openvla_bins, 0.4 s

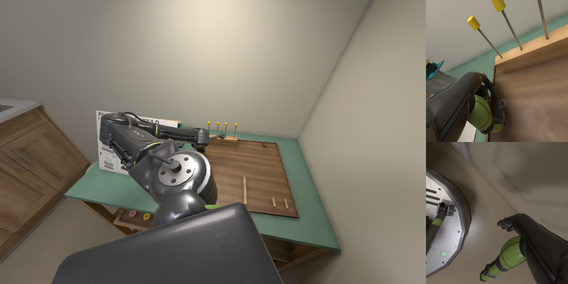R 196 985 383, -74 49 45, 67 61 43, 96, tips 15 -12 123, 21 106 124, 4 106 125, -13 107 122, -28 104 102. L -64 52 816, 0 72 70, 28 67 -69, 21, tips 17 -22 106, 17 -73 108, 7 -43 74, -10 -40 66, -21 -39 59. Base. Head 73 42. Camera 1427, 0 -74 -67

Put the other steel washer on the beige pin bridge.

128 128 128 128 128 128 255 128 128 128 128 128 128 128 128 128 128 128 128 128 128 128 128 139 137 128 128 128 58 128 128 128 128 128 128 128 128 128 128 128 128 128 128 128 128 128 128 128 128
